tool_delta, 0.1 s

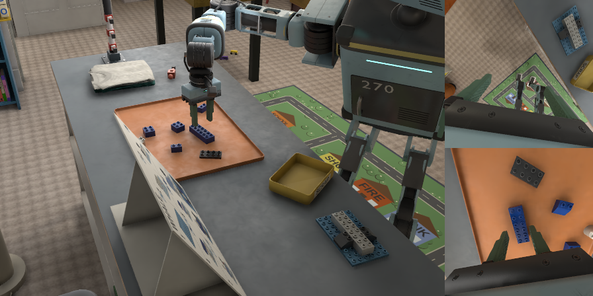R -62 717 1256, 0 100 0, -81 0 -59, 43. L 541 545 874, 0 100 0, -89 0 46, 110. Base. Camera 780, 0 55 84, 100 0 0

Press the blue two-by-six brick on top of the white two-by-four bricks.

R500501505 B500500500
